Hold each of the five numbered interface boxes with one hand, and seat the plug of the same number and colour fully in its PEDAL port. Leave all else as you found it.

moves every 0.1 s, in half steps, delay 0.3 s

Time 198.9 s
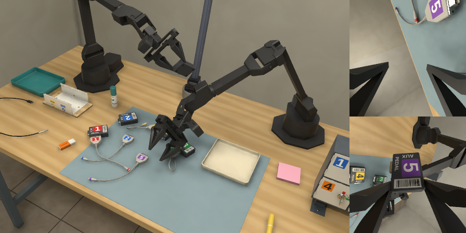C539 R512640495571559462560421489049 L494686434452536420553584507066

L490492511526468536500
L490494511527468534500
L492494512527468534500
L492494512527468534500
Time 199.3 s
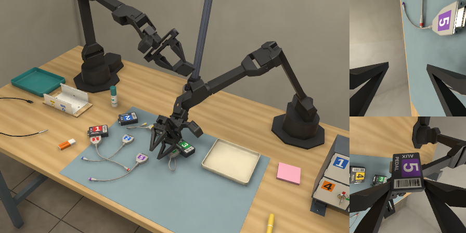C539 R512640495571559462560421489049 L494687436459541418536589527066

L492494512527468534500
L489494513527468534500
L489492515527468532500
L488492517527466532500
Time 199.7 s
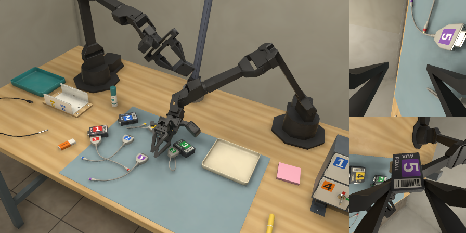C539 R512640495571559462560421489049 L494689437467547419514588545066

L487492519527466532500
L489492522529466533500
L487492519529466533500
L488492517527468532500
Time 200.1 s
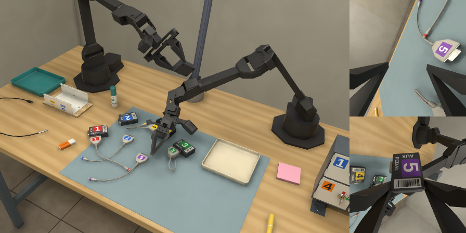C539 R512640495571559462560421489049 L493690439473555421491580559066

L490490511518476523500
hold
L492484504504494508500
hold
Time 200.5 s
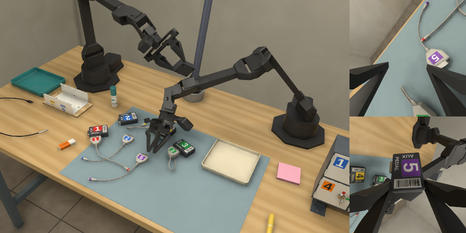C539 R512639495571559461560421489049 L492692442478563426468567567066

hold
L491484503508490513500
L487486506516478522500
L486488510524470529500
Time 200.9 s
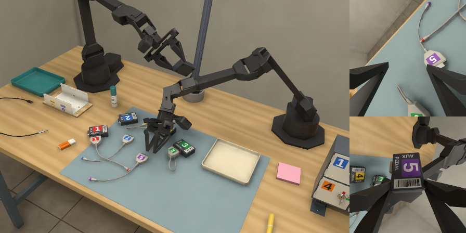C539 R512639495571559461560421489049 L492692442479565427463564567066

L486488512526466530500
L484488511528466530500
L483486513528466530500
L481484513528464530500
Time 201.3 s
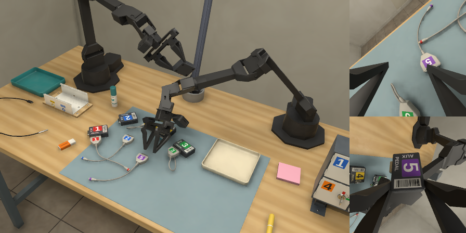C539 R512639495571559461560421489049 L491693444480569431451554568066

L481484513528464530500
L480484515528464530500
L480486515528466530500
L477494513527470528500
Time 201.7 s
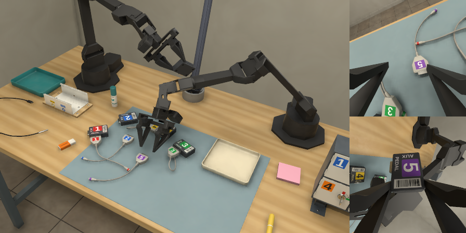C539 R512639495571559461560421489049 L489693447482577438432535564066

L476502509522476524500
L480514502516484516500
L489520496
L494514494
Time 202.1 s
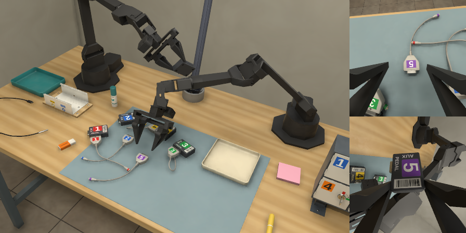C539 R512639495571559461560421489049 L486694449481583447418516554066

hold
hold
hold
L491500489499498504492
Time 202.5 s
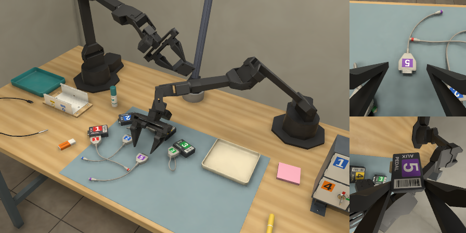C539 R512639495571559461560421489049 L485698450480585451414510551066

L487510483498498506500
L486524479
L488526479
L490520484498498506500
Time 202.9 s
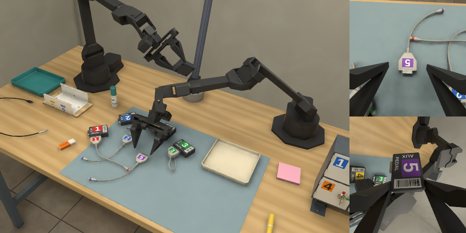C539 R512639495571559461560421489049 L485700449481585451414510551061

L493512489499498504460
L496504494499500504460
L495496496499500504460
L495490496499500504460
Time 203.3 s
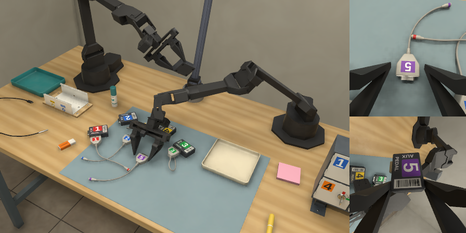C539 R512639495571559461560421489049 L484706447480584450414509550054

hold
hold
R494470513486492498500 L496446494498500508500
R495484522482486505500 L493400496499498510500
R495500528475478511500 L491360501499498516500
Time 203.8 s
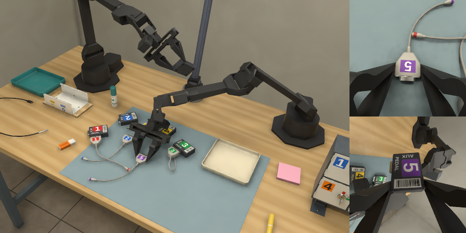C539 R512639495571559461560421489049 L484707447480584450414509550039

R496510532472472514500 L486328510500498525500
R496528530470468520500 L479330520504498539500
R500546525474468523500 L477362530508498547500
R503550518474468523500 L481400538512496552500
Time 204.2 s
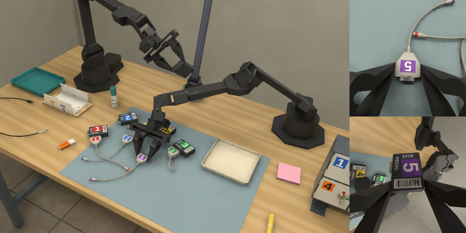C539 R512642497570561463564424497049 L484705447482585450414510549039

R504550508476470522500 L486422544516496554500
R503546497479476518500 L489428545517498556500
R502534492486484512500 L494430544519498557500
R502518492 L497432541519498557500
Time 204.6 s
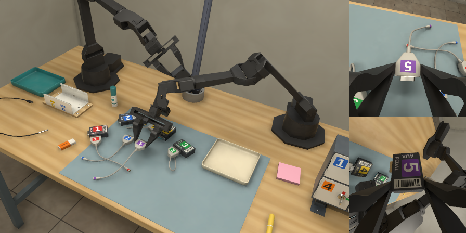C539 R512650501568565466572434519049 L482692450469583453412494547039

R502506494495496503500 L500434538521500557500
L503436537524502556500
L505438535524504554500
L511438531527504551500
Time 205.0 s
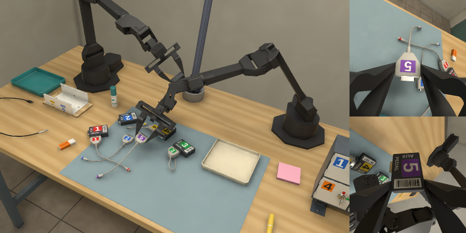C539 R512656500566568468575443533049 L482692457451578461415468542039

L513440532530506550500
L517440533533508549500
L519438533533510547500
L520438534534512543500
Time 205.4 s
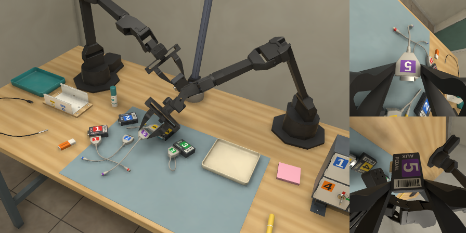C539 R512657500566569468575444534049 L484692463434569471425444536039

L521440538538514540500
L521440538539514536500
L519436540539516534500
L521436551540518532500
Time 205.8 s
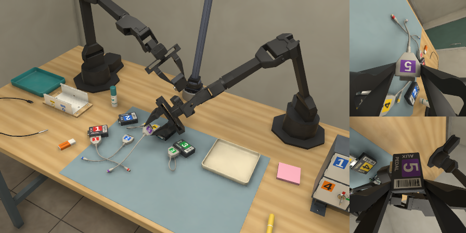C539 R512657500566569468575444534049 L487691468421559486439425526039

L523436558541520528500
L524434562542520526500
L523436564542522524500
L522442568544522521500
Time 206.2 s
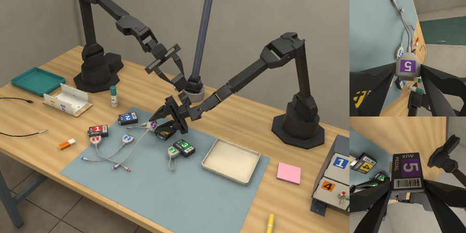C539 R512657500566569468575444534049 L491690475413549504451413511039

L519452569545524517500
L518460573544524512500
L518466573546524509500
L518470573544524506500
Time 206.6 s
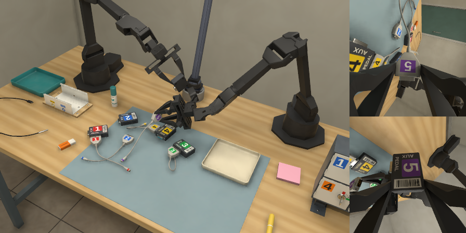C539 R512657500566569468575444534049 L494687484411538524459409493039

L518466573542524507500
L523442564532520511500
L529420554523514514500
L531420540515508513500
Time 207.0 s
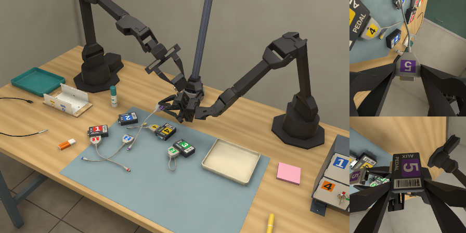C539 R512657500566569468575444534049 L497683495413526542461411475039

L527418526
hold
L510446508501502511500
hold
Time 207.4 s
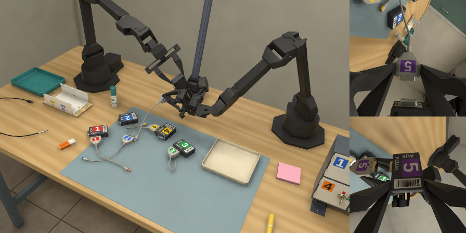C539 R512657500566569468575444534049 L501679504417518553460415466039

hold
hold
hold
hold
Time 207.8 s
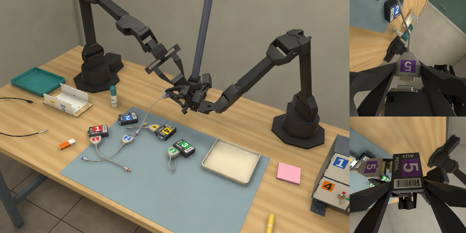C539 R512657500566569468575444534049 L503676505417516553461415465039

L508458502499498508500
L512460502500498506500
L516460503
L513460504498498506500
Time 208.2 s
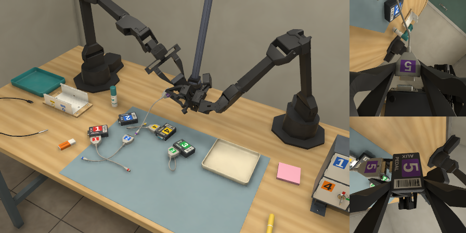C539 R512657500566569468575444534049 L503676505417516553461415465039

hold
L505458504
hold
hold
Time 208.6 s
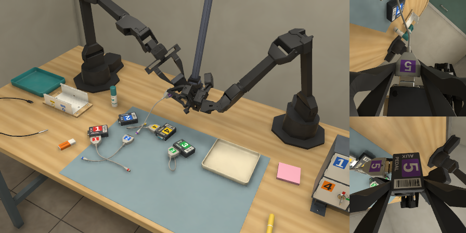C539 R512657500566569468575444534049 L505676505417517553460415465039

R487514489496498507500 L506442515498504514500
R475532486495496515500 L508428526496506518500
R470542484493496521500 L508422532498508518500
R468548483494496523500 L510418535
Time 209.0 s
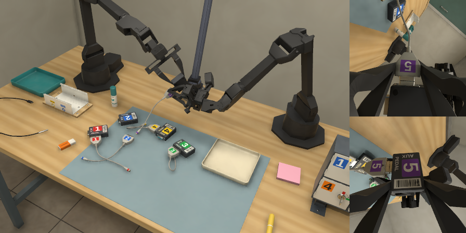C539 R513657500566569469575443534049 L505676505417518552460415465039

R466546481495496522500 L511416537500510519500
hold
R467540479499500515500 L510412533497510522500
R468538477503502511500 L510412533496510526500
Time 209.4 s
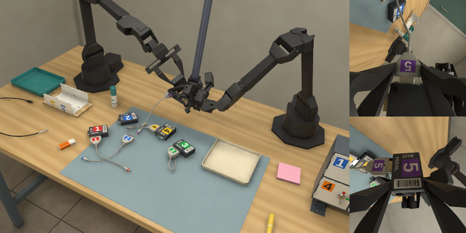C539 R512658501564570468576446536049 L506676506417518552460415466039

L510410533
R467538479
R467540479499500516500 L510410533499510521500
R465542478495498522500 L510410533503510516500
hold
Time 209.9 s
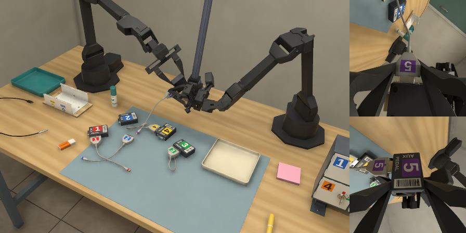C539 R512658501564570469576446536049 L506676506417518552460415466039

R466542476
R468538475497500516500 L509406530499510523500
R470532475498502512500 L508408528
R481510481499502504500 L504422520498506520500
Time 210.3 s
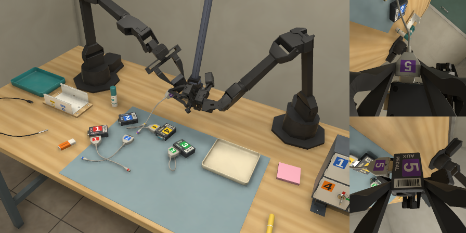C539 R512659501564571469577447536049 L506677506417519552459416465039

R493486489499504496500 L501438511499502516500
R502466494499504489500 L499452502501498511500
R510448501499504485500 L498464493502496507500
R513446504 L496468492503496505500
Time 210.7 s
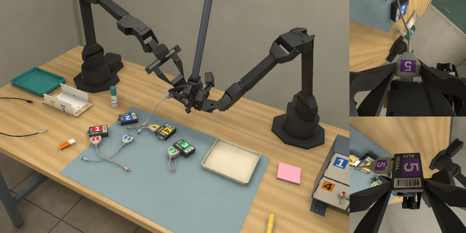C539 R512659501563571469577448537049 L506677506417519553458416465039

R513446504496502486500 L496468492503496505500
L496470492
hold
L496470492501496504510
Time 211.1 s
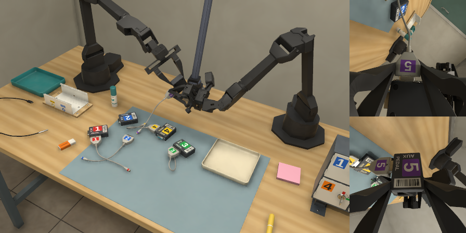C539 R512659501564570469577446535049 L506677506417519552458416465039

R509454505493500489500 L497472495501498504508
R503460503492500491500 L499472497
hold
L503468499
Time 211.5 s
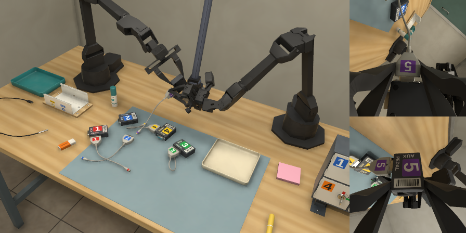C539 R512658501564570469576445534049 L506677506417519552458417464044

L518460489499502508500
R496466499494500494500 L538452479499502510500
L550444464496504513500
R498468499496502494500 L552440452491506514500
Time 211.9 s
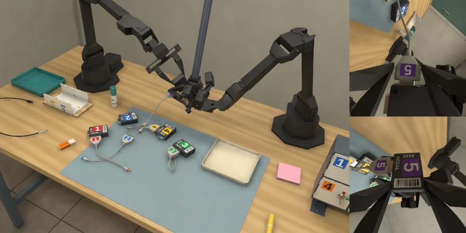C539 R513658501565570469576445535049 L506677506417520552458417464047

R501486498506508496500 L536434442480510517500
R506506496516514495500 L515432435470512520519
R512516496526520492500 L498442430463516517500
R519524494532526492500 L486454426459518516500
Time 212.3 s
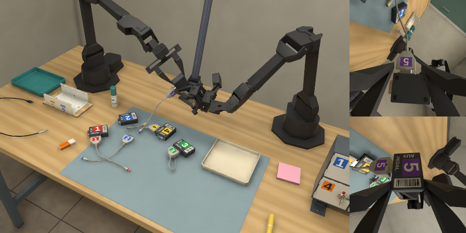C539 R513658501564570469576445535049 L513674501418520554458415467047

R521522492537530489500 L484464427455520515500
R522520490537532489500 L483472429455520517500
R522520490538532487500 L483488431455522515500
R523518489538532487500 L483498431455522515500
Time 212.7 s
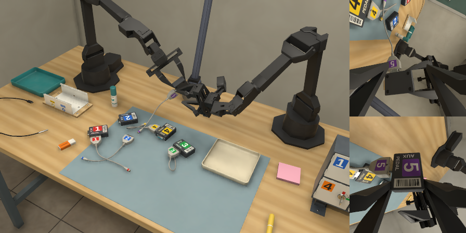C539 R514662501563572472578439517049 L514670491422525557461409487066

R523516489538532487500 L482504433453522514500
R522516490537532489500 L480508432453522514500
R524516491537532489500 L479512434453522514500
R524518491537532489500 L479516434455522515500
